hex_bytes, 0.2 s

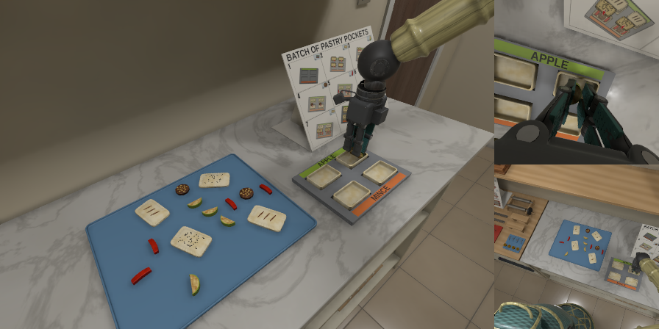R 279 439 577, 0 100 0, 80 0 60, 15. Base. Camera 499, -4 65 76, 100 6 0

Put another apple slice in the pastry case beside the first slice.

8027FA846800800800DF6800800800
